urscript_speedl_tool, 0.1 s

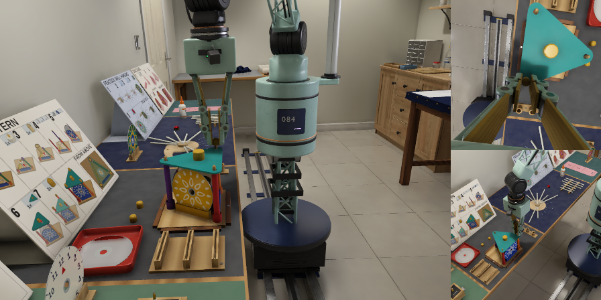R -37 250 805, 0 100 1, -100 0 0, 17. Camera 429, -2 34 94, 100 4 0

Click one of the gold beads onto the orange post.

speedl(in_tool([0.003, 0.003, 0.027, 0.00, 0.00, 0.00]), a=5)
rq_move(255)
